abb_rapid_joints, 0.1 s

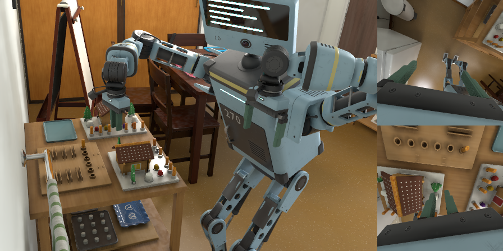R joints 137 39 -109 95 107 -84 43, 532 -211 125, -1 1 -100, 16 -99 -1, 22. L joints 23 126 35 126 -43 90 -132, 315 295 289, 0 0 -100, 0 -100 0, 110. Torso joints 416. Base. Camera 1024 932 740, -52 -73 -43, -83 55 8
T_ROB_R: MoveAbsJ [136.8,38.6,-108.8,94.5,106.7,-83.7,43.1], vmax, fine, tool0;
T_ROB_R: g_MoveTo 22.3;
T_ROB_L: MoveAbsJ [23.1,126.3,34.7,125.8,-43.5,89.7,-131.8], vmax, fine, tool0;
T_ROB_L: g_MoveTo 110.0;
Set_torso [415.6];
Set_base [0.0,0.0,0.0];

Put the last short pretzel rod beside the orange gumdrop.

T_ROB_R: MoveAbsJ [133.7,36.8,-109.9,80.6,106.2,-83.9,31.2], vmax, fine, tool0;
T_ROB_L: MoveAbsJ [23.1,126.3,34.8,125.8,-43.4,89.8,-131.8], vmax, fine, tool0;
Set_base [0.1,0.0,0.0];
